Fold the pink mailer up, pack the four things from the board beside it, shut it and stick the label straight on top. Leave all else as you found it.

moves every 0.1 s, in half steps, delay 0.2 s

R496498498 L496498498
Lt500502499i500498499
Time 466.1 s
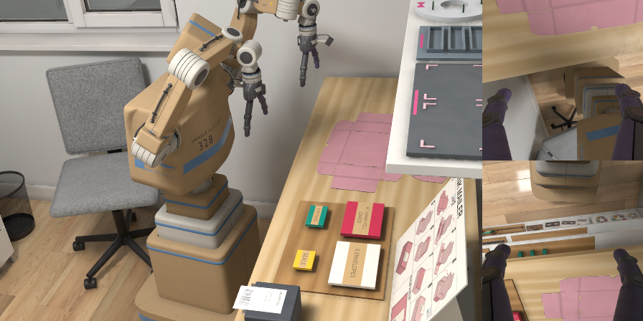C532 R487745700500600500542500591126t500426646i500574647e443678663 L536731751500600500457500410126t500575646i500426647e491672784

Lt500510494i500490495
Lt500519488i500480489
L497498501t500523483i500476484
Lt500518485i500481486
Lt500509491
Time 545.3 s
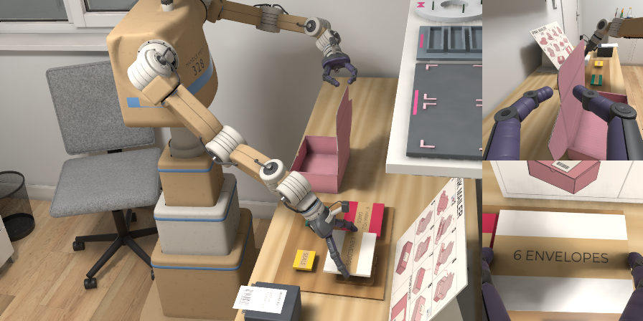C532 R541773566557581484472500404126t500411636i500586638e464724629 L559722707507521402400508494024t500521646i500480647e505699808

R424488616500502500500
R420488619
R426486620502502501500
R452482617500502500500
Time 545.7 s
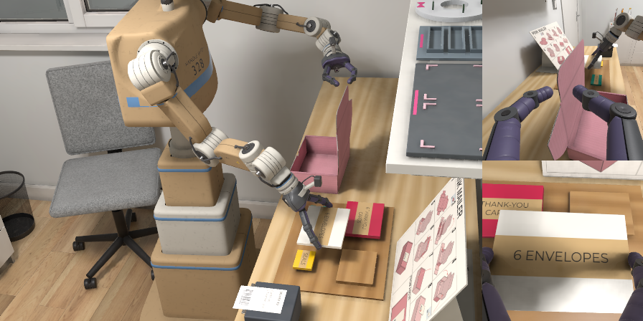C532 R526768588557580482471499404126t500411636i500586638e450736650 L558722708507520402400508494024t500521646i500480647e505699808

R481480622
R508484630503498499500
R527488628e511470334
R536490627504498502500e575456377
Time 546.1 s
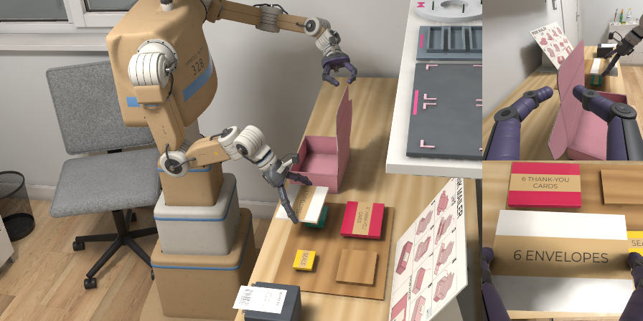C532 R516764613557580480469499405126t500411636i500586638e424743645 L558722708507520402400508494024t500521646i500480647e505699808

R537494631e607456436
R540494637e617464492
R540494637e611474536
R539494635e597484569
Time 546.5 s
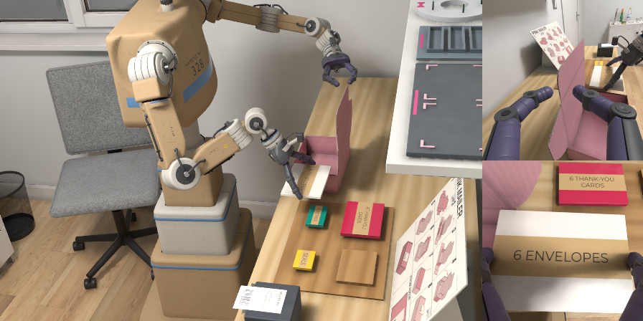C532 R521763635556581481469499405126t500411636i500586638e435734615 L559722707507521402400508494024t500521646i500480647e505699808

R541496635e585488590
R535496619e566490594
R529496596500500500500e545490582
R518496560
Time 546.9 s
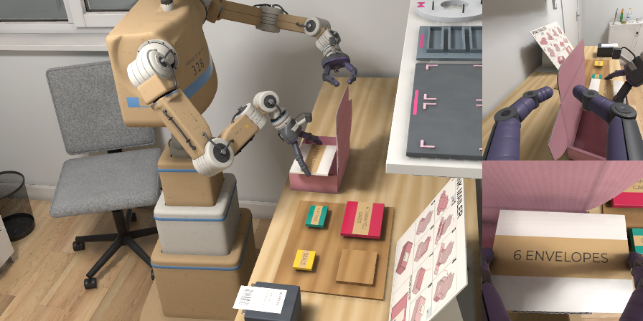C532 R530763666556581482469500405126t500411636i500586638e457728626 L558722708507521402400508494024t500521646i500480647e505699808

R507496523
R498496504
hold
hold
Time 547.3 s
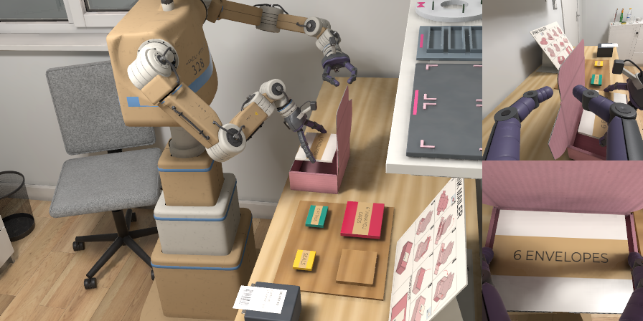C532 R535763681556581481469499405126t500411636i500586638e464726638 L559722708507520402400508494024t500521646i500480647e505699808

hold
R497498496
R498500495
hold
hold
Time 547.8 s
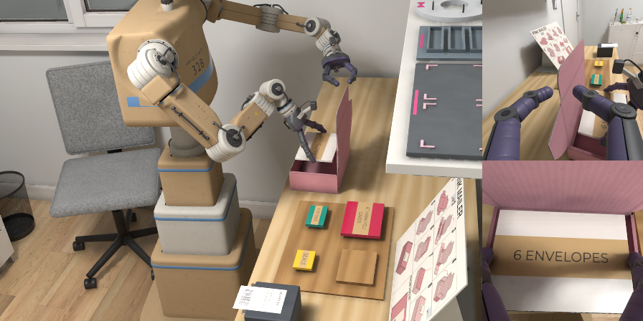C532 R535763680556581482469500405126t500411636i500586638e464727637 L559722708507520402400508494024t500521646i500480647e505699808

hold
R504528497
R509560495
R508574497
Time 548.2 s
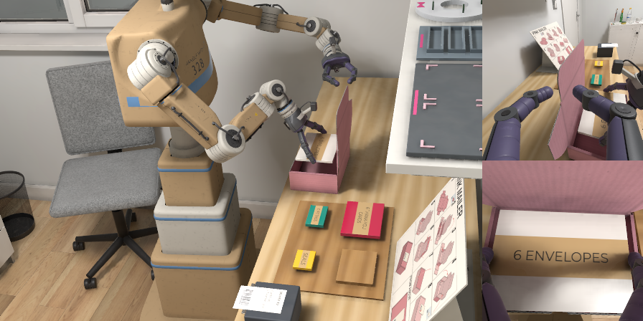C532 R535764680556581482469500405126t500411636i500586638e463727637 L559722708507521402400508494024t500521646i500480647e505699808

R501568498
R497558501503500499500
R496544500
R496532498
